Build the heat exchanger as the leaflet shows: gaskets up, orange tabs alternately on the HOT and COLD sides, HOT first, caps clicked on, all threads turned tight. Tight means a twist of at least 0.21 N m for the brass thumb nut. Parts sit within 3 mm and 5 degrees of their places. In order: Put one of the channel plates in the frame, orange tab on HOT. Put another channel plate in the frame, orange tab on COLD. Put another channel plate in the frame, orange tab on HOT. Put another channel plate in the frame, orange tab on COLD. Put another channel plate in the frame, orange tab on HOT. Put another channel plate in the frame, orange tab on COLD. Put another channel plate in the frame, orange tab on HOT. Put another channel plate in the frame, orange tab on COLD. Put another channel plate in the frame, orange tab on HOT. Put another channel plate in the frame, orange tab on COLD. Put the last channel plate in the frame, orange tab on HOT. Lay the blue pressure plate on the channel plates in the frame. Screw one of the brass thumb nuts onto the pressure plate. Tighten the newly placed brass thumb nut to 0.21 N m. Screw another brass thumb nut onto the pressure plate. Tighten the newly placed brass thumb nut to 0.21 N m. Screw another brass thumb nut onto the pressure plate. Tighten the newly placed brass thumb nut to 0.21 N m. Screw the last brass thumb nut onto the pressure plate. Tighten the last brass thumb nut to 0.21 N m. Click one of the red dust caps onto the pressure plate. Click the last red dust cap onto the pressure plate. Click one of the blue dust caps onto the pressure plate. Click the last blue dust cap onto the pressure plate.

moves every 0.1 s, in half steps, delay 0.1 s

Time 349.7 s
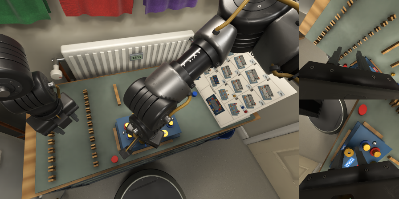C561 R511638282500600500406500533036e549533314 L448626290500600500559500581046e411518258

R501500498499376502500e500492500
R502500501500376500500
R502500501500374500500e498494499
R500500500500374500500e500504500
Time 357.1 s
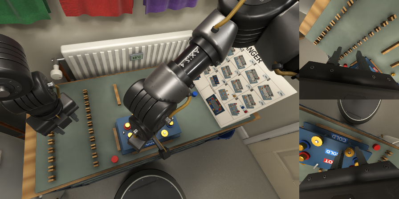C561 R511638282500600500448500415037e547530313 L448626290500600500559500581046e411518258

R502500501500376500500e502506501
R500500500500376500500
R500500500500376500500e500500500
R500500500500376500500e500502500
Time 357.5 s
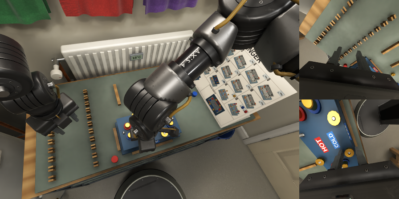C561 R511638282500600500528500404037e548531313 L448626290500600500559500581046e411518258

R501500498500376500500
R500500500500376500500e502506501
R502500501500400500500
R500500500500444500500
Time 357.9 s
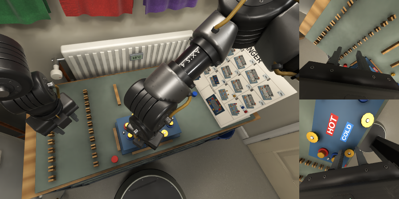C561 R511638282500600500589500455037e547531313 L448626290500600500559500581046e411518258

hold
hold
R501500498500500500463
hold
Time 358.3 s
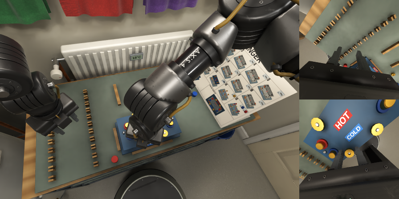C561 R511638282500600500598500479037e548531313 L448626290500600500559500581046e411518258

hold
hold
R500500500500524500500
R500500500500566500500
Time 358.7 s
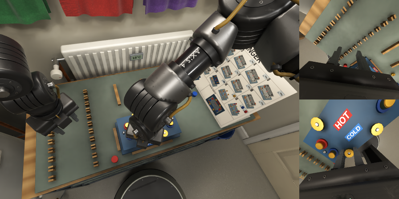C561 R511638282500600500598500479025e548531313 L448626290500600500559500581046e411518258

R500500500500602500500
R500500500500616500500
R500500500500620500500
R500500500500618500500
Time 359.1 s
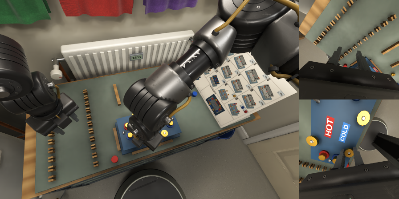C561 R511638282500600500571500430025e549535314 L448626290500600500559500581046e411518258

R499500502500620500500
R499500502500618500500
R499500502500618500500
R499500502500618500500
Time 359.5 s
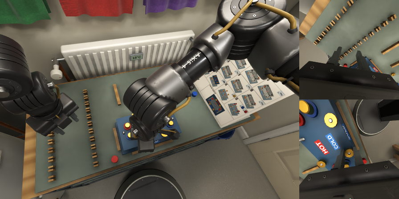C561 R511638282500600500500500400025e552540316 L448626289500600500559500581046e411518258

R499500502500618500500
R499500502500618500500e504498502
R499500502500620500500e496490498
R499500502500618500500
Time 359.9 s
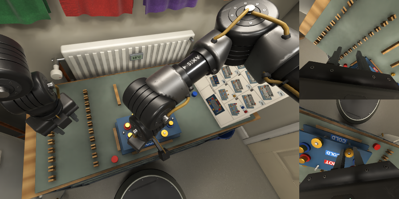C561 R511638282500600500429500430025e553544316 L448626289500600500559500581046e411518258

R499500502500618500500e504504502
R499500502500618500500e498496499
R501500503500620500500
R501500503500620500500e505504503
